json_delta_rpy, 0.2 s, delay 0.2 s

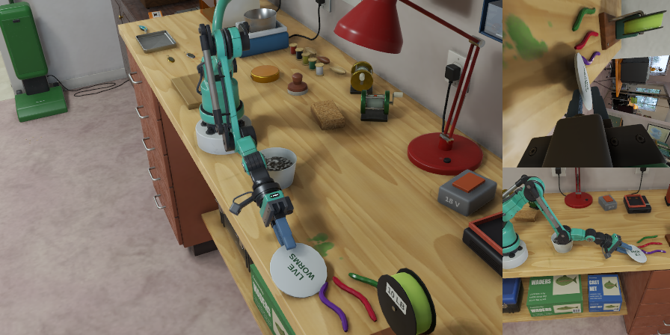R 207 -455 931, 43 -76 -49, 24 -43 87, 14. Camera 303 -1251 1632, -16 82 -55, 99 14 -7

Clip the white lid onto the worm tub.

{"arm": {"grip": 0.00}}
